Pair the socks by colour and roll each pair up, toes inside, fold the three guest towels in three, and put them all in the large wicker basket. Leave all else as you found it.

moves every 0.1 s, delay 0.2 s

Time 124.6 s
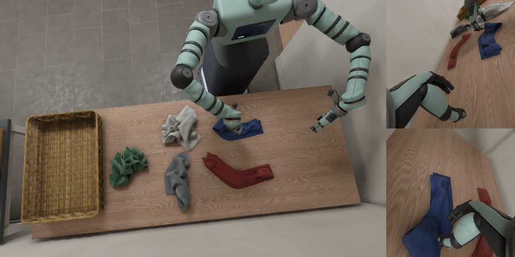C578 R549775312472595516581533451035t513515604i518564605m504563605e484690348 L653757313499600500560501580046t513490605i518431606m503431606e689718401

hold
hold
R500499502
R499499502500500499500t500498500i500503500m500502500
R496499503498501497500
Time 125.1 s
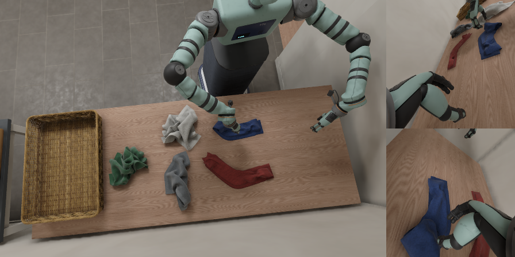C578 R548773312477596513582526450039t512513604i518565605m504566605e481690349 L653757313499600500560501580046t513490605i518431606m503431606e689718401

R493499505496503494500t500497500m500502500
R489499506494504491500t500495500i500504500m500504500
R486501507493505489500t500497500i500502500m500502500
R486502508492505488500t500494500i500506500m500506500
R488503508492505488500t500498500i500502500m500502500
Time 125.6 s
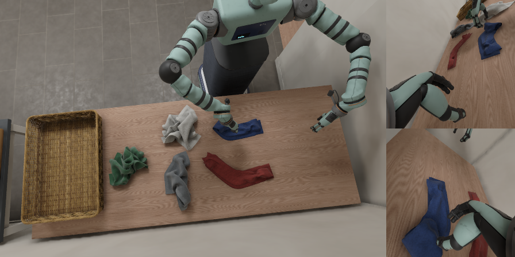C578 R545774314488599507582514445046t512510604i518569605m504569605e472691354 L653757313499600500560501580046t513490605i518431606m503431606e689718401

R490505507492504489500t500493500i500507500m500507500
R491506507492503489500t500498500i500502500m500502500
R492507506492502490500t501493500i500507500m500507500
R494507506491501490500t501498500i500501500m500502500
R495509505491500489500t500493500i500506500m500506500
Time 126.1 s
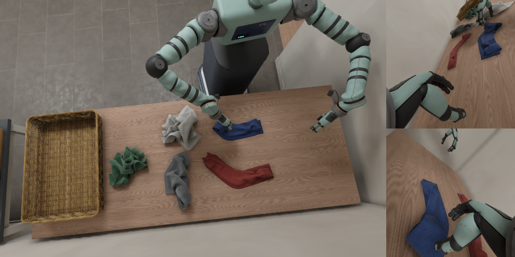C578 R540777317510599493577487438058t512504604i518575605m503575605e458701363 L653757313499600500560501580046t513490605i518431606m503431606e689718401

R495511504491500490500t500498500i500502500m500502500
R496514503492500492500t500495500i500505500m500505500
R497515503494500494500
R498512502497500496500
R500509501
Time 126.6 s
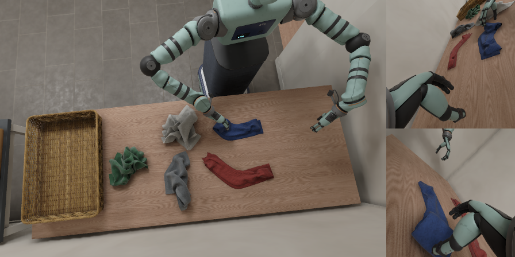C578 R538783318527594478573465441071t513498604i518581605m503581605e450718372 L653757313499600500560501580046t513490605i518431606m503431606e689718401

R501506500
R501503501
hold
R500499501
hold
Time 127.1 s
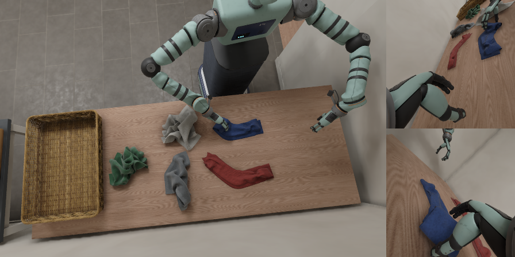C578 R538788318530593477572462442074t513496604i518583605m503582605e450723373 L653757313499600500560501580046t513490605i518431606m503431606e689718401

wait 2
Rt500501500i500499500m500499500
R500499501t500503500i500497500m500497500
R501499500t500505501i500497501m500498500
R501500500499500500500t500502500i500498500m500498500
Rt500502500i500498500
R500499500t500506500i500496500m500498500
R501499500499500499500t500503500i500497500m500495500
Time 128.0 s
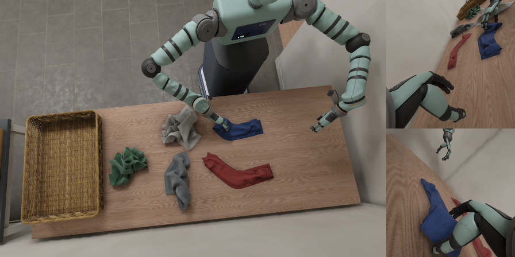C578 R538788318530592476572462442067t513500605i518579605m503580605e450724373 L653757313499600500560501580046t513490605i518431606m503431606e689718401

Rm500498500
R501499500t500506500i500495500m500497500
R501500500t500504500i500496500m500496500
R500500501499501499500i500496500m500495500
R500499501t500503500i500496500m500495500
